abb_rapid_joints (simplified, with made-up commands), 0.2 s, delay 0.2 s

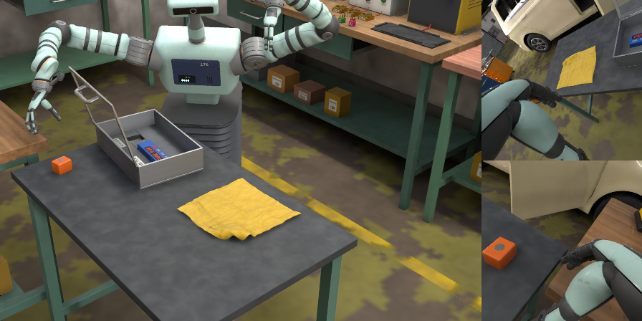R joints 128 102 -110 96 -102 58 -127, 613 -438 925, 17 42 -89, 78 -61 -14, 81, tips 12 -7 104, 17 86 105, 3 86 105. L joints 160 100 -80 114 156 -131 97, 404 286 1166, 0 0 -100, -100 0 0, 81, tips 13 10 103, 18 -89 104, 3 -90 105. Torso joints 103. Base. Camera 2411 353 1865, -86 -7 -50, -8 100 1
T_ROB_R: MoveAbsJ [127.6,102.3,-109.9,95.6,-102.1,57.8,-126.6], v10, fine, tool0;
T_ROB_R: g_MoveTo 80.6;
T_ROB_R: Set_thumb [12.2,-7.3,103.8];
T_ROB_R: Set_index [17.3,86.0,104.9];
T_ROB_R: Set_middle [2.9,86.2,105.3];
T_ROB_L: MoveAbsJ [159.6,100.0,-80.3,113.8,156.3,-130.8,97.3], v10, fine, tool0;
T_ROB_L: g_MoveTo 80.6;
T_ROB_L: Set_thumb [12.7,10.3,103.3];
T_ROB_L: Set_index [17.8,-89.0,104.3];
T_ROB_L: Set_middle [3.5,-89.5,105.2];
Set_torso [103.4];
Set_base [0.0,0.0,0.0];

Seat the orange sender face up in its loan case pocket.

T_ROB_R: MoveAbsJ [125.0,85.9,-113.4,81.8,-92.6,48.2,-124.9], v400, fine, tool0;
T_ROB_R: Set_thumb [12.5,-8.0,103.6];
T_ROB_R: Set_middle [2.9,86.4,105.3];
T_ROB_L: MoveAbsJ [159.8,100.0,-80.3,113.7,156.5,-131.0,97.5], v10, fine, tool0;
